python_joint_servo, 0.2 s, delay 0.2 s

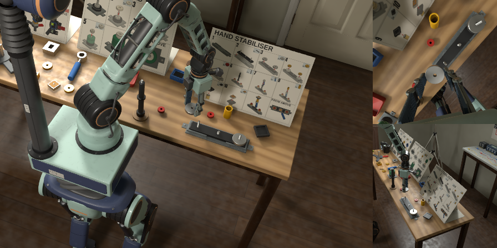R joints 34 34 5 118 -6 28 13, 397 -207 112, 0 1 -100, -61 -80 -1, 54. Torso joints 390. Base. Camera -749 -426 1425, 62 13 -77, 32 -94 11
arm.servo_j([0.598, 0.588, 0.096, 2.068, -0.099, 0.490, 0.219])
arm.gripper.move(0.054)
torso.move(0.390)
base.move(0.000, 0.000, 0.000)

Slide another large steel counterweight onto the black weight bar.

arm.servo_j([0.701, 0.650, 0.105, 2.044, -0.141, 0.455, 0.160])
arm.gripper.move(0.044)
